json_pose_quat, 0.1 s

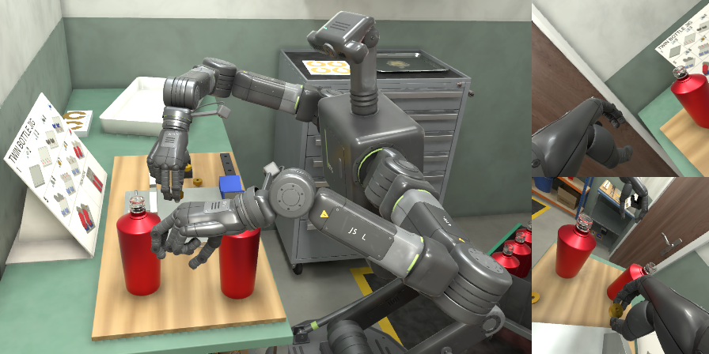R 504 73 174, 0 0 -100, 36 93 0, 19, tips 15 29 124, 24 64 126, 6 61 125, -10 43 56, -22 42 51. L 512 397 237, 42 -8 -91, -89 15 -42, 40, tips 15 -19 124, 24 -75 126, 7 -74 125, -10 -40 66, -21 -39 59. Base. Camera 536 1123 762, -19 -87 -46, -98 19 5
{"right": {"position": [0.504, 0.073, 0.174], "rotation": [0.001, 0.181, 0.984, 0.001], "gripper": 0.019, "thumb": [0.015, 0.029, 0.124], "index": [0.024, 0.064, 0.126], "middle": [0.006, 0.061, 0.125], "ring": [-0.010, 0.043, 0.056], "little": [-0.022, 0.042, 0.051]}, "left": {"position": [0.512, 0.397, 0.237], "rotation": [0.137, -0.629, 0.747, -0.167], "gripper": 0.040, "thumb": [0.015, -0.019, 0.124], "index": [0.024, -0.075, 0.126], "middle": [0.007, -0.074, 0.125], "ring": [-0.010, -0.040, 0.066], "little": [-0.021, -0.039, 0.059]}, "base": [0.000, 0.000, 0.000]}

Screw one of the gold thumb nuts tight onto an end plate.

{"right": {"position": [0.550, 0.052, 0.187], "rotation": [0.001, 0.112, 0.994, 0.001], "gripper": 0.004, "thumb": [0.018, 0.051, 0.117], "index": [0.022, 0.051, 0.122], "middle": [0.006, 0.052, 0.121], "little": [-0.021, 0.041, 0.052]}, "left": {"position": [0.513, 0.397, 0.238], "index": [0.024, -0.075, 0.125], "ring": [-0.010, -0.040, 0.065], "little": [-0.021, -0.039, 0.060]}}
